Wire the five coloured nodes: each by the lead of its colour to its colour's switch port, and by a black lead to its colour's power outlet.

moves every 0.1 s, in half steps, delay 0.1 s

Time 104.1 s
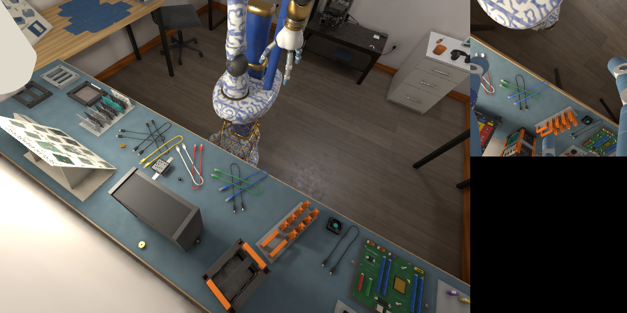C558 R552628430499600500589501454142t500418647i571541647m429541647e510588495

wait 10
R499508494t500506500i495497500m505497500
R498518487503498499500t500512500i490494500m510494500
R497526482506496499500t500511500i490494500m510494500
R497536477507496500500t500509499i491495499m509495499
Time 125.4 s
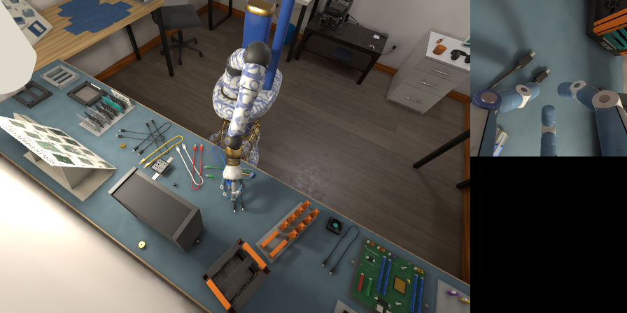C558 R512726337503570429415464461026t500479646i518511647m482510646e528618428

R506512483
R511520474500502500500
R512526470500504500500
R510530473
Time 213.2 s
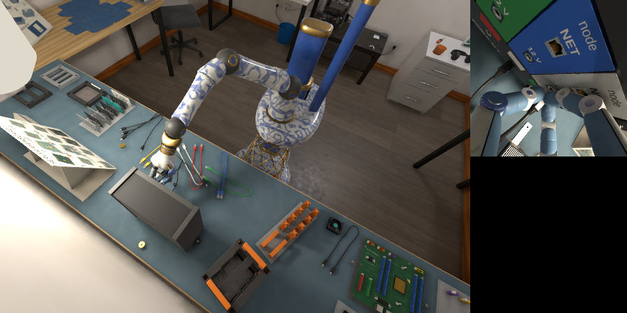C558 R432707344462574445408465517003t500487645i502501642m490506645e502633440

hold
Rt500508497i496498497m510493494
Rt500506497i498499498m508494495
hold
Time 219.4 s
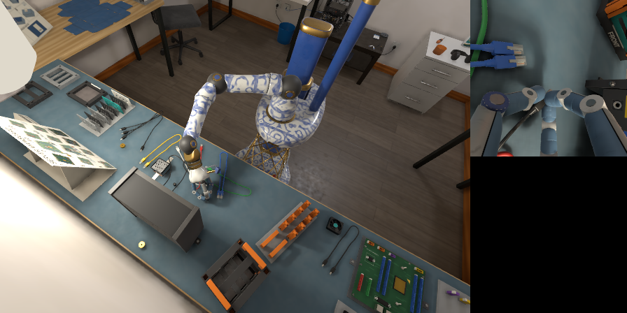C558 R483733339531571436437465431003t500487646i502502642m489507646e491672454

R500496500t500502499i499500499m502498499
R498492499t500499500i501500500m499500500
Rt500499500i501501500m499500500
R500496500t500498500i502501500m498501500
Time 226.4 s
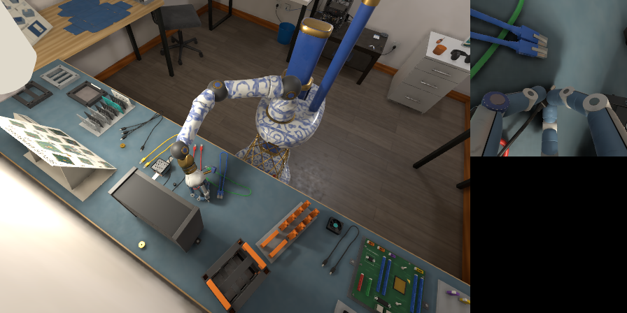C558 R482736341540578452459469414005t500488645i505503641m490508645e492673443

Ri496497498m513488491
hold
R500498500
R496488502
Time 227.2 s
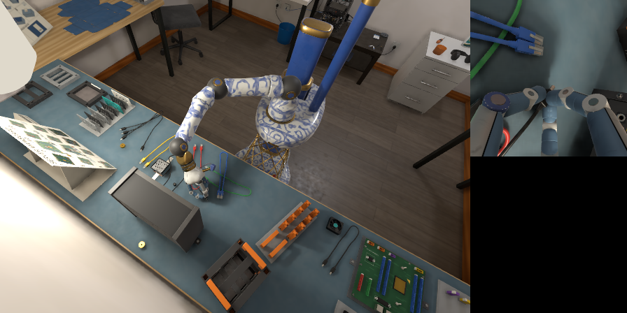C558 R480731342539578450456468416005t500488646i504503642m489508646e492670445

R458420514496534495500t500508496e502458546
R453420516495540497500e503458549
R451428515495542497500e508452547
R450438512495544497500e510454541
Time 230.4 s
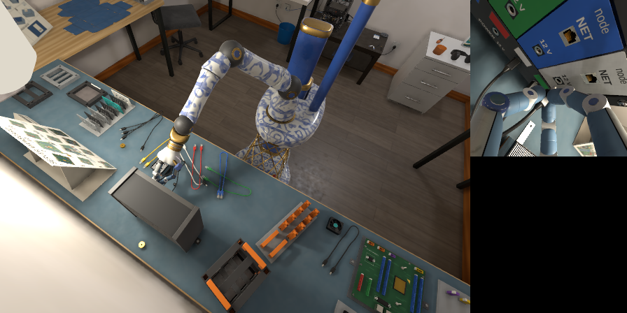C558 R435708347459568439409463519007t500487646i506504643m488507646e503630444

R493496493510494495500
R499496494
hold
hold
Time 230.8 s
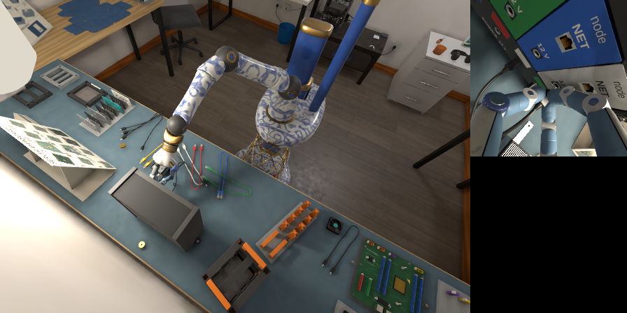C558 R434707346464573442407465514007t500487646i506504643m488507646e501634444

hold
R499500497507504497500
R499498497511506493500
R500498496509506494500t500507497i500500499m507493496
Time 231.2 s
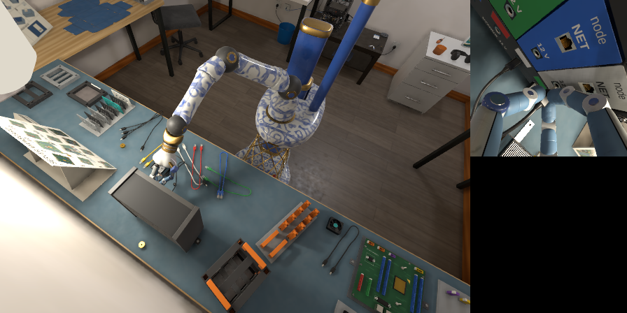C558 R434707345464576445407466515007t500487646i506504643m488507646e502634442

Rt500506497m506493496
hold
Ri501500500
hold
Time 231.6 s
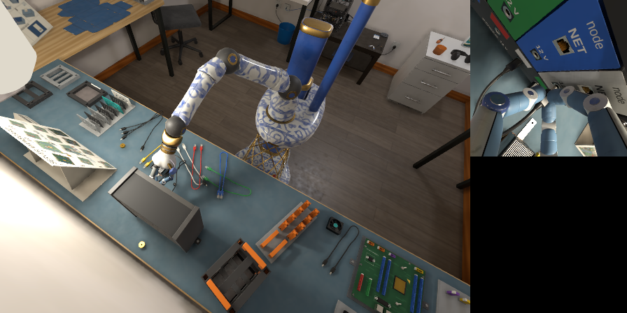C558 R434707345464577447407467515007t500487646i506503642m488507646e502633441

hold
R498500499
R497500498501498498500
R497500498
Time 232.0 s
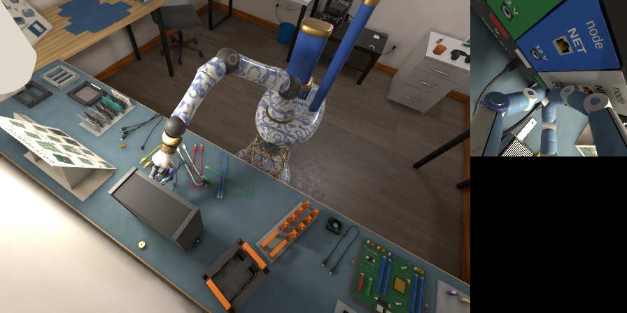C558 R434708345465577447406468515007t500487646i507504643m488507646e501634441

R496498495
R497500493i500501501m506492496
R495502492
R495504492t500508497i500500501m508491495
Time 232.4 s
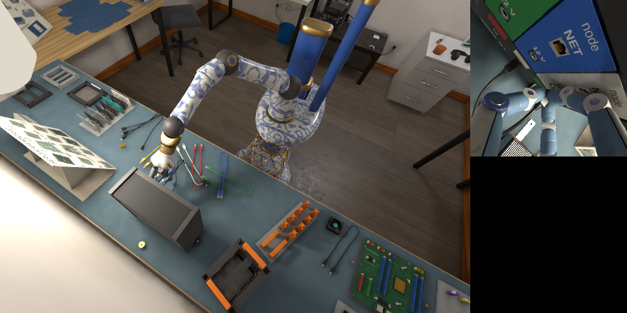C558 R433707345465577447406468515007t500487646i505503642m488506646e501635440

R495504490t499509496i499499500m509491494
R493506489t499511495i497499498m511490493
R493506489502500501500t499512494i497499498m513490492
R494508487t499514493i497499498m515489491
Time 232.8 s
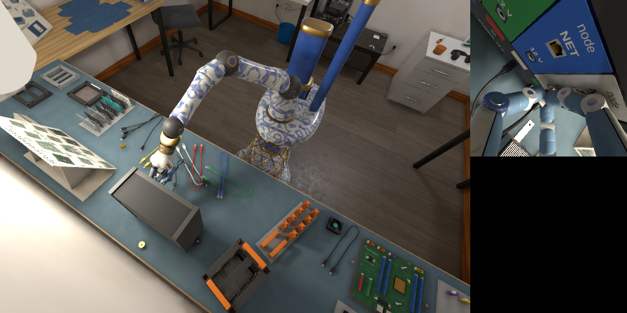C558 R433707344465577447407468515004t500486646i502501640m487505646e501636439

R494506487t499514493i499500500
Rt499514492i501500501m515490490
Rt499514492i503501502m516490490
hold
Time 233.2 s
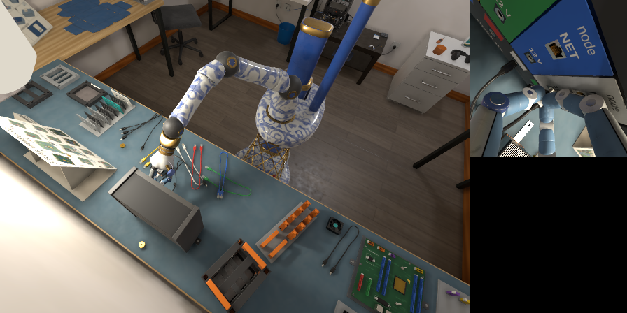C558 R432707344465577447407467515003t500486646i501500639m486504646e501636439

Rt499514493
Rt499514493i504501503
Rt499514493
R495506490496500502500t499514493i505501504
R495506492489500507500t498514493
R495506492485500509500t498514493i506501504
R494506494485500509500t498514492m517490489
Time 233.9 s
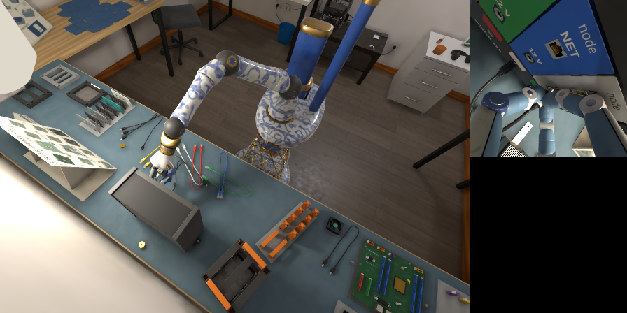C558 R432707344462573443408465516003t500486646i501500639m487504646e501634441

R494504494489500507500t498514493
Rt498514493m516490490
Rt498514493i502501502m515490491
Rt498514493
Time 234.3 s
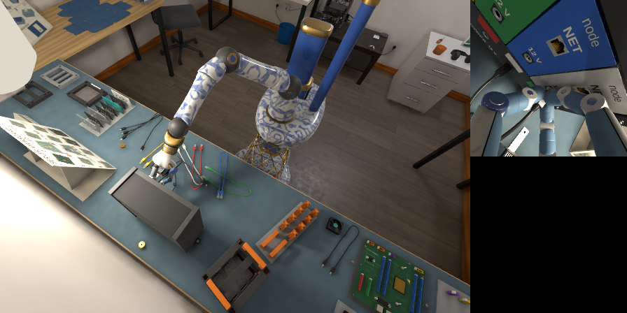C558 R432708344460568439409463518005t500487646i504500641m487505646e501634442

Rt498514493
Rt498514493
R497502493t499509496i501500501m510493495
R499502497t500502499i501500500m503498499
R500500500t500499500m499500500
R501500503t500499500i501501500m499500500
R503502507496500502500t500498499i502501500m499501499
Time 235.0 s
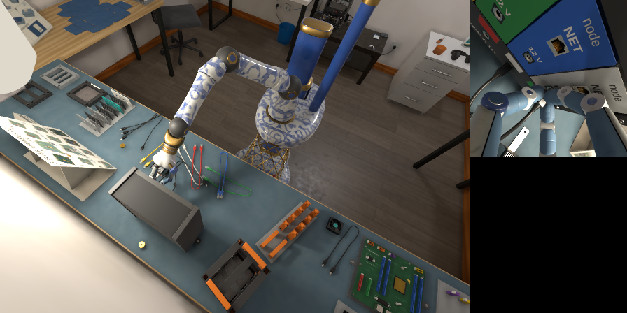C558 R432707344460568439409463518008t500485646i505500641m486506646e502633442

R509504512490498505500t500498499i503502500m498501499
R511506516484498511500t500497500m497501500
R510510518481496512500
R511512513482496510500i504503501
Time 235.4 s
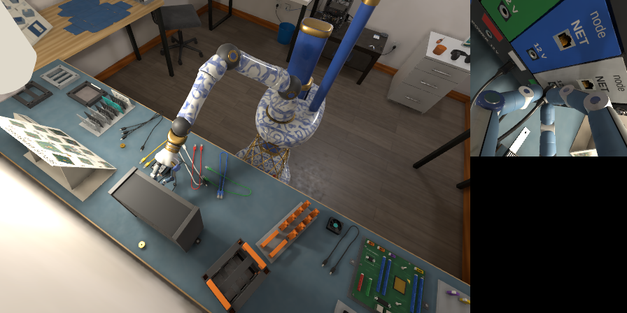C558 R434708346457560433411459521013t500482646i507502641m484507646e503630445

R504508509489498507500i506505503m500501500
Ri506505503
Rt500499500i505504503m500502500
Rt500503501i501502503m503500501
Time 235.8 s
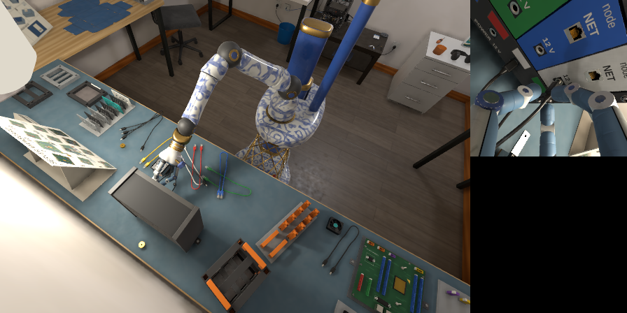C558 R435710348456554428412457522019t500481646i513507644m484508646e504629445

Rt500504501i499500502
Rt500505500i497499501m504498500
Rt500506500i496497500m505497500
Rt500506500i495497500m505497500
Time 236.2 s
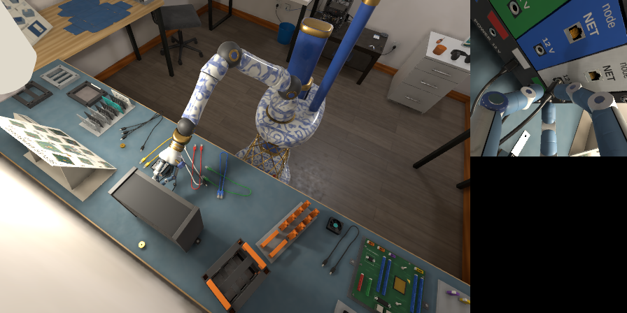C558 R435710348456554428412457522014t500486647i513508647m487508647e504629445

Rt500505500i495497500m505497500
Rt500500499i500500499m505497500
Rt500504498i496497498m504498498
Rt500509496i490494494m509495494
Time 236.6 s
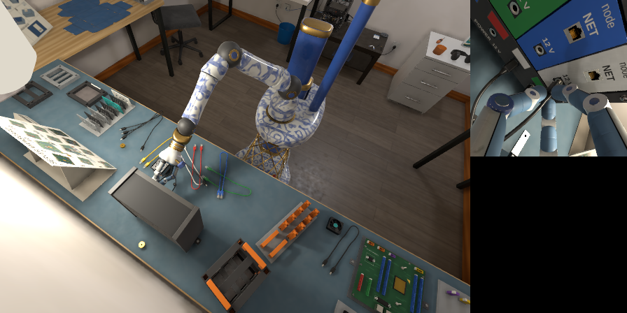C558 R435710348456554428412457522007t500488647i511506647m491505648e504629445

Rt500510496i489494495m510495494
Rt500510496i488493494m510494494
R500500500t500510495i487492493m511493493
Rt500511495i486492492m512492492
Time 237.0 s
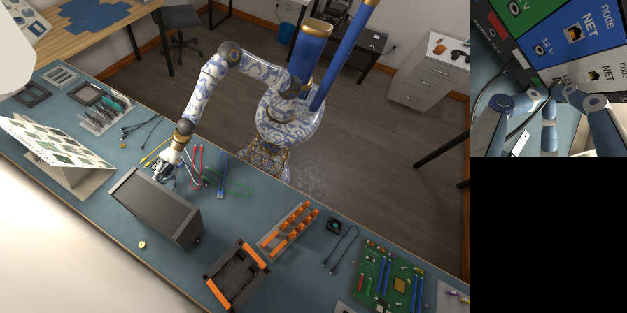C558 R435709348456554428412457522005t500491647i510506647m491506647e504629445

Rt500511494i486491491m513491491
Rt500512494i485490491m514491491
R500500500t500513493i483490489m515490490
R498496499i482489489m516490489
R499492497t500514492i482489488m517489488
R498494496t500515491i481488487m518488487
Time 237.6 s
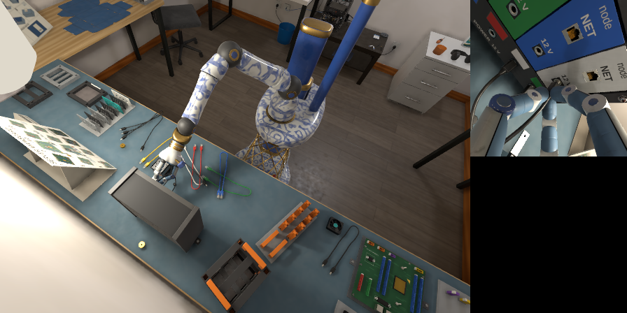C558 R435709348456554428412457522003t500491646i508505647m492506647e504629445

R495500492i481488486m519488486
R494502491t500516491i480488486m520487486
R494502487t500517490i479488485m521487485
R492502486
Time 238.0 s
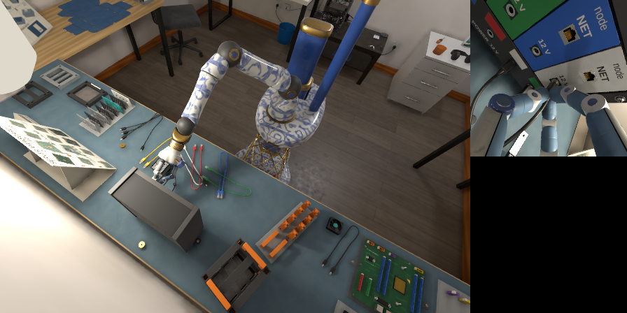C558 R435708347456554428412457522003t500492646i508505646m492505646e503629445

R492504483t500513493i485491490m516490490
R490504482t500508496i490494494m510493494
R490504482t500506497i494496496m507495496
hold
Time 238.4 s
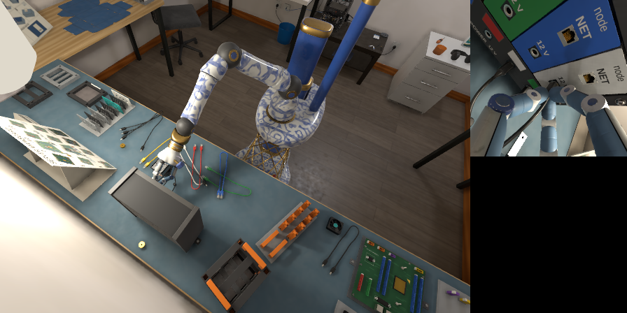C558 R434709347456554428412457522004t500490647i508504646m491504647e503631445

hold
hold
R494502487
R497500493
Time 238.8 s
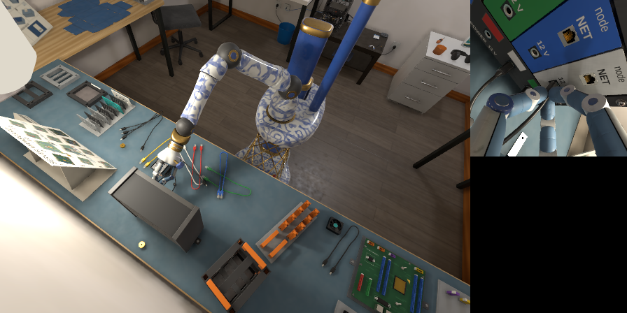C558 R434709346456554428412457522004t500490647i508504645m491504646e503631445

R502498501
R504498505
R505498508e508486495
R505498508t500508496i492495496m510495495e508488495
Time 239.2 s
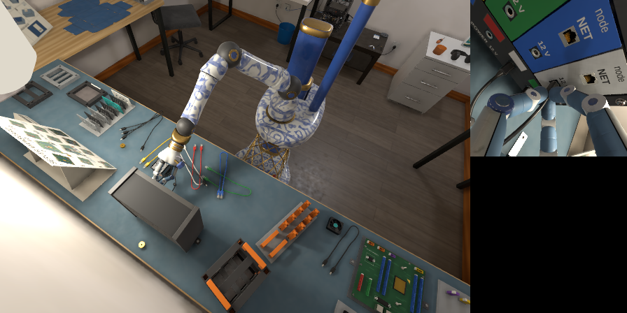C558 R435708347456554428412457522004t500490647i508504646m491505647e504629444

Rt500509496i491495495m511494494e504494498
Rt500510496i490494495m511493493
Rt500510495i489493494m512492492
Rt500511494i488493493m513491491
Rt500512494i487492492m514490491
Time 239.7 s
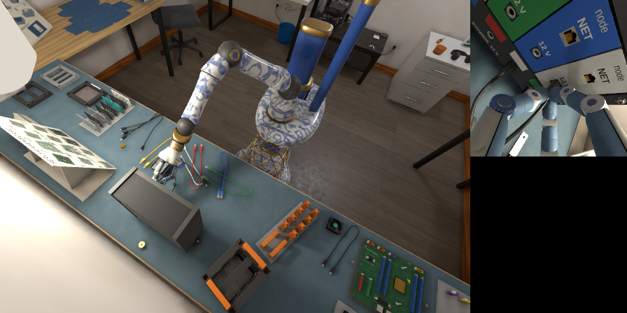C558 R435708347456554428412457522003t500491647i507505646m492506647e504628444

R506494513t500508495i490494493m511492492
R512486522t500499498i500499498m502498497
R521472539t500490499i509505500m492503499
R530460551t500488501i512507502m489505501
R535450554
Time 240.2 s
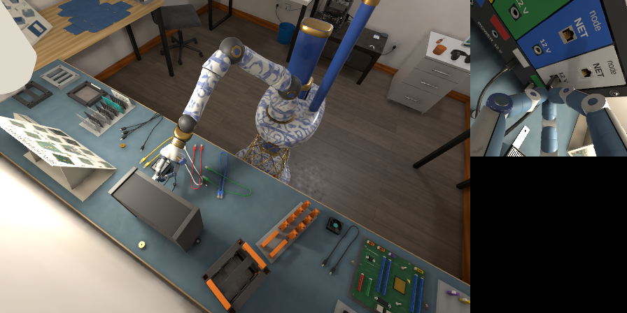C558 R438705353455554428412457522010t500486646i510506645m489506645e508622449

R535444554
R532442548t500499500
R525448536
R516460524
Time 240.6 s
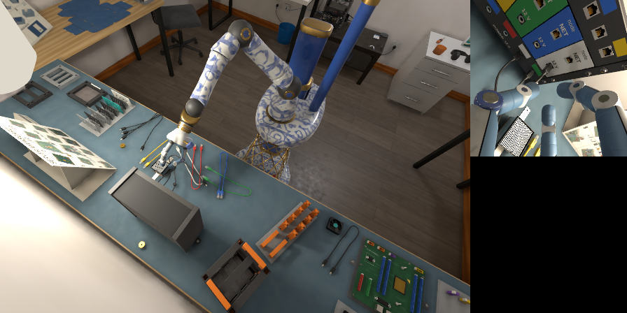C558 R445693363455554429413457523025t500480647i518510647m482510647e516613461

R511470516
R505482508
hold
R500500500
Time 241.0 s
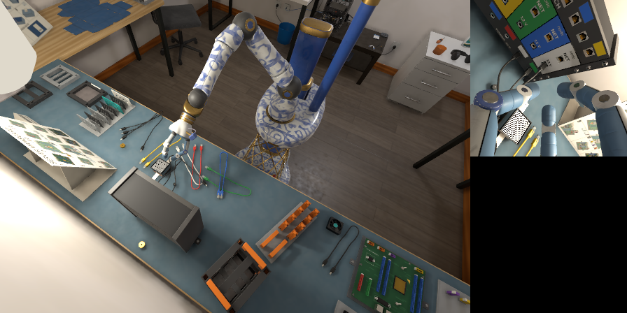C558 R446688366455554429412457522025t500480647i518510647m482510647e517613466

hold
hold
B499503500
B498509500
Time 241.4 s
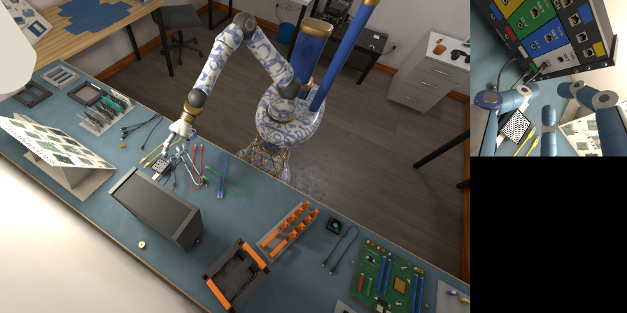C558 R447688366456554429412457522025t500480647i518510647m482510647e517613466

B495516500
B493524500
B490530500
B489536500
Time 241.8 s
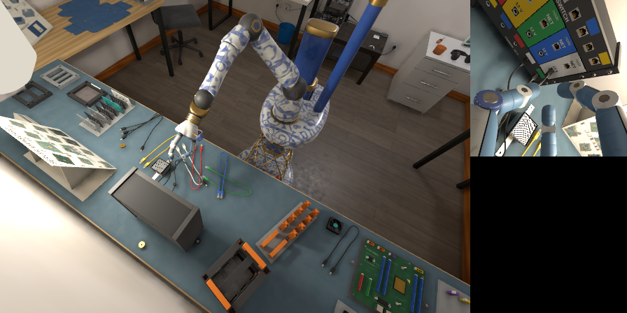C558 R454688364456554428412457522025t500480647i518510647m482510647e523613465

B487541500
B486545500
B485548499
B485550499
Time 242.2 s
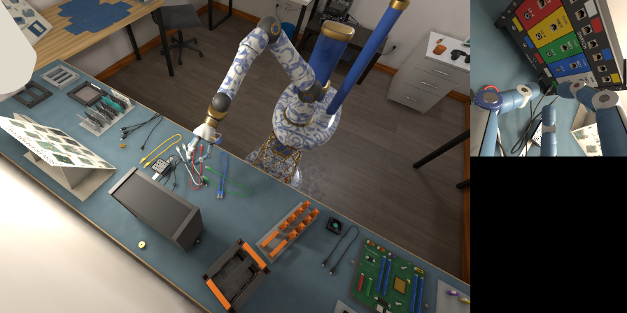C558 R475688361456554429412457522025t500480647i518510647m482510647e546613461

B485550500
B485549500
B486546500
B487543500
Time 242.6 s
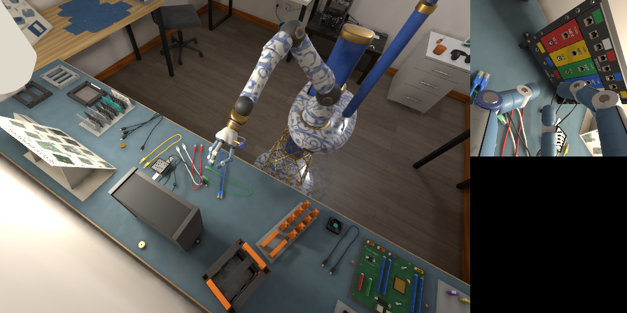C558 R494688358455554429412457522025t500480647i518510647m482510647e562613458

B488539500
B490532500
B492526500
B494519500
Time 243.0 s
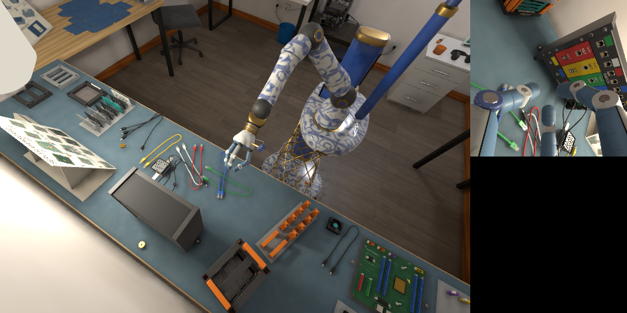C558 R511688355455554429412457522025t500480647i518510647m482510647e582613454

B496512500
hold
hold
hold
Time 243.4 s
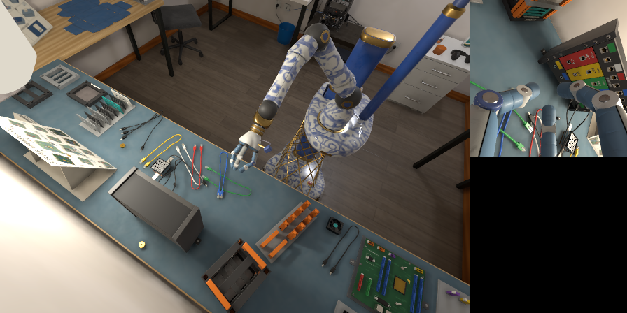C558 R514688354456554429412457522025t500480647i518510647m482510647e585613454

hold
R515498498
R531500491501502498500
R551504477503504499500
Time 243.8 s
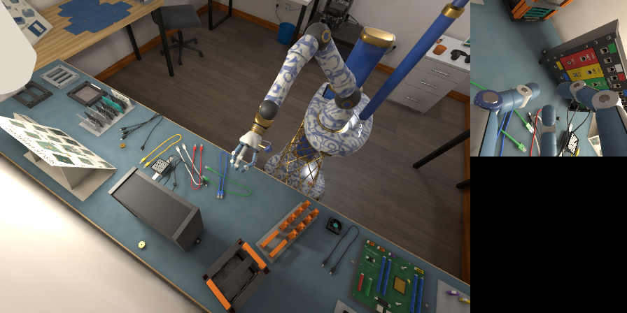C558 R517688353455554429412458523025t500480647i518510647m482510647e587609451

R565510463504506498500
R581514449504508498500
R593518440507508497500
R600518432506508499500
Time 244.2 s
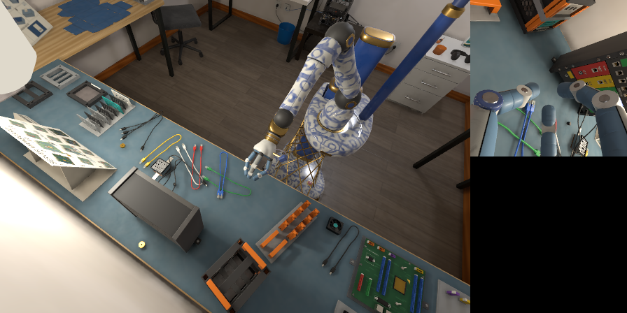C558 R533691343453557432413459526025t500480647i518510647m482510647e601600430

R601520431506510499500
R602522429505510496500
R603524427505510496500
R602526429507508497500
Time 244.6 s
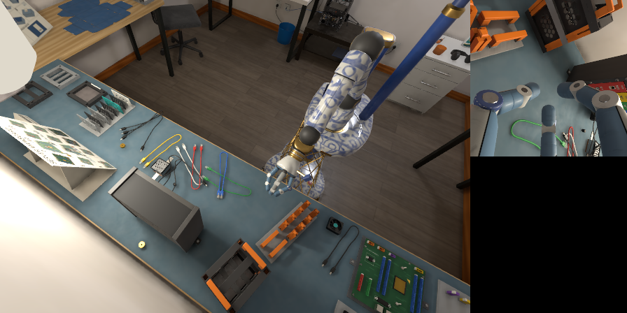C558 R554695329450559437414460530025t500480647i518510647m482510647e616597412

R603524427507508497500
R604524425505510496500
R603524427505510496500
R603526427504510498500
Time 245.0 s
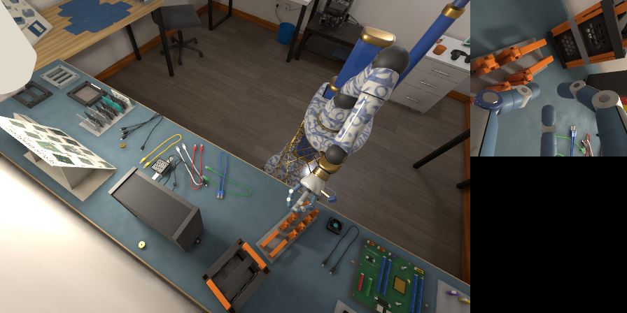C558 R574700314448563442415461534025t500480647i518510647m482510647e632601397

R603526427502508497500
R603530427503508495500
R600534425505510496500
R595540425504510498500
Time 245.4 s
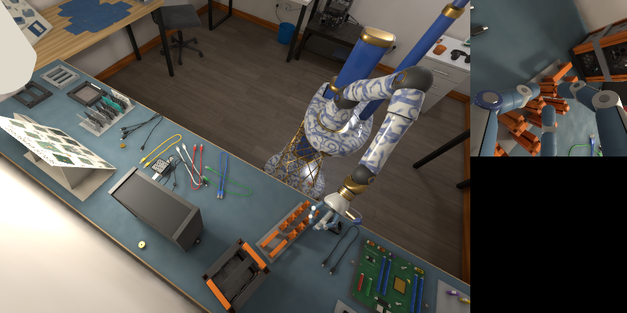C558 R595706298446565447416462539025t500480647i518510647m482510647e650609385

R588546429503508495500
R572552436503508495500
R554554442502506497500
R534554453
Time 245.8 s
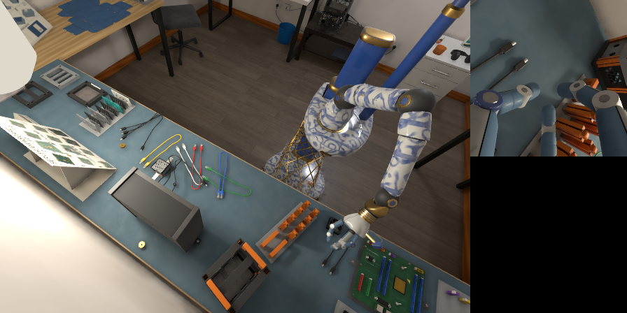C558 R611717283444568452418463543025t500480647i518510647m482510647e653621374

R514550466499502497500
R501538479
R496528488
R496514495
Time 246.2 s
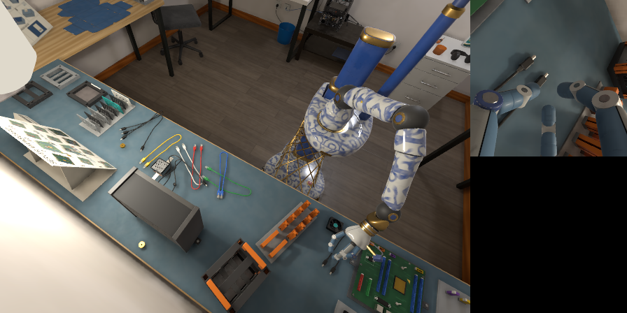C558 R612726278445568453418464544025t500480647i518510647m482510647e653629368

hold
hold
hold
hold
hold
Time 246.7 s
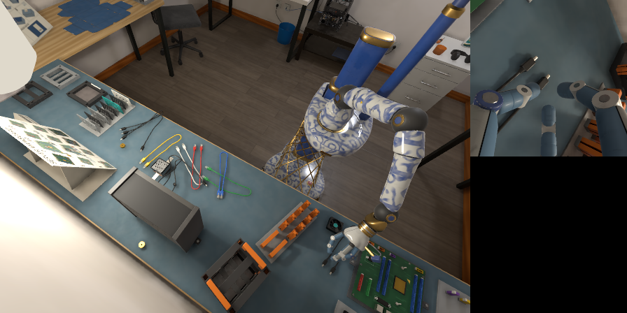C558 R612726278445568452418464543025t500480647i518510647m482510647e653630368

hold
R499498502
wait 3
R494506494499498502500
R487514490498496503500
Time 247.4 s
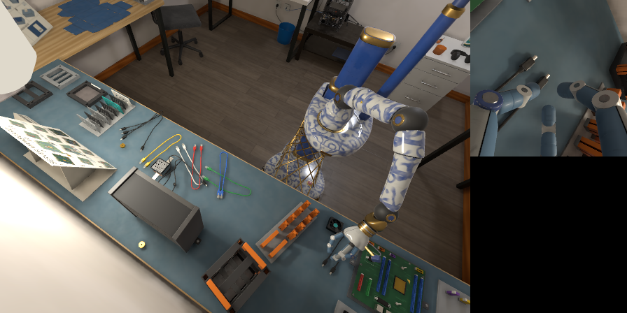C558 R612726278445568452417464543025t500480647i518510647m482510647e653630368

R482524487495492504500e519526488
R481528486494492506500
R482528484494494506500
R485528486495494504500
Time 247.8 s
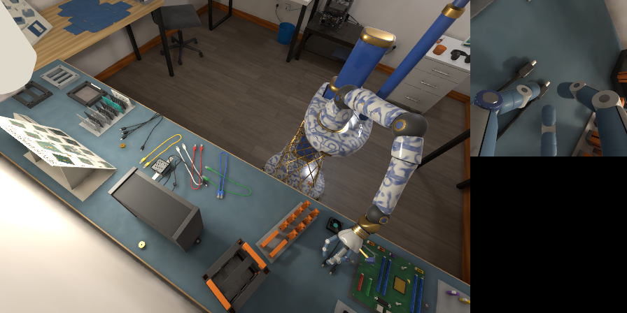C558 R608731275445565448417462540025t500480647i518510647m482510647e656635366

R490524494
R497520498
hold
R497512501
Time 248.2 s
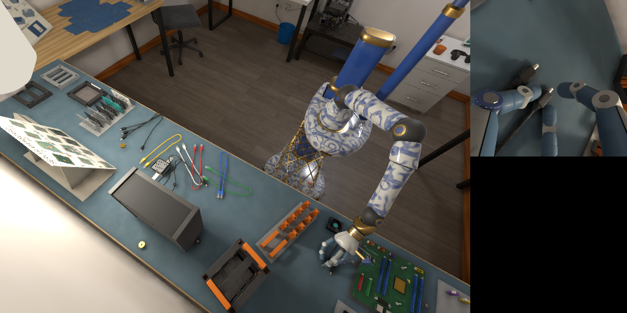C558 R607734273445563445416462539024t500482645i518510647m483512647e658640364

Rt500497501
Rt500496502m498498500
Rt500495502
R497502501m498497500
R497496501t500494502
R499500502t500494502m498498500
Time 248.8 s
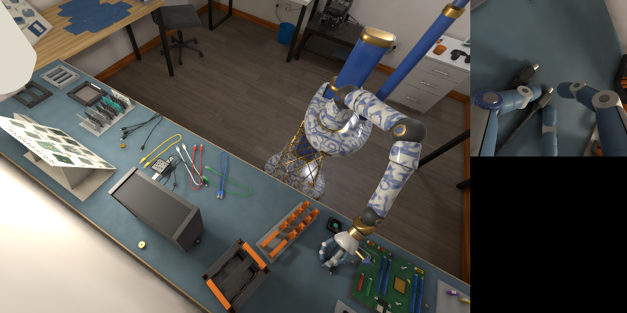C558 R607734273445563445416462539024t500481646i518510647m483510646e658639364

R502508501t500496502
Rt500500501i498499500m502500500
Rt500504501i496498500m504499501
Rt500504500i496498500
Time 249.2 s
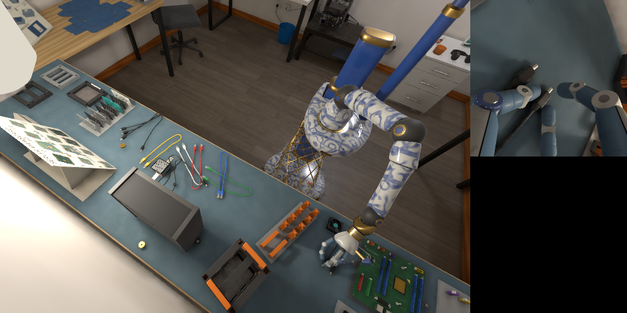C558 R607734273445563445416462539021t500482646i516509647m484510647e658639364

Rt500504500i495497500m504497500
Rt500501500i499499499m501498499
Rt500505498i493496496m507495496
R499504502t500509496i488493493m513492493
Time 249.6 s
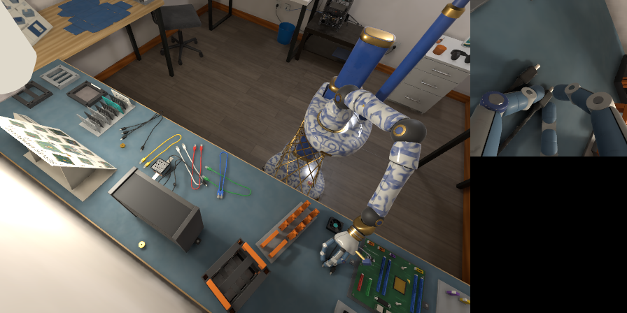C558 R607735273445563445416462539012t500486646i512507645m487508646e658640364

Rt500512494i486492492m516490491
Rm513490492
Ri494497497m512488492
Rt500508496i498498499m509489493
